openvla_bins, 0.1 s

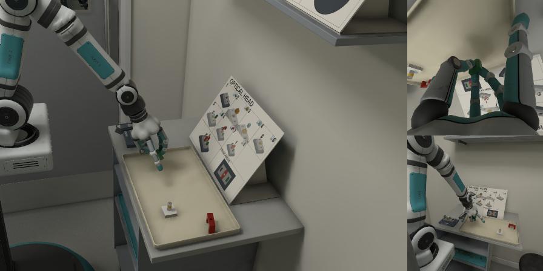R -157 56 1525, 35 77 54, 84 -51 19, 11, tips 0 -14 146, 95 -31 143, 8 11 146, -8 11 146, -88 -29 145. Base. Camera 1808, 10 -84 -53

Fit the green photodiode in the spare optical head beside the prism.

122 121 137 122 108 115 1 128 128 128 128 128 128 128 128 128 128 128 128 128 128 128 128 128 128
